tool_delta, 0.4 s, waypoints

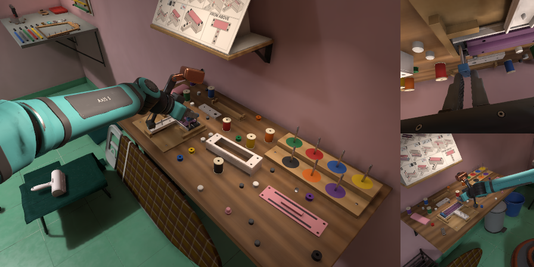R -43 513 740, 59 64 49, -64 0 77, 13. Camera 588, -2 63 78, 100 3 0

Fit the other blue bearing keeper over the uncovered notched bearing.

R510500508500500500495
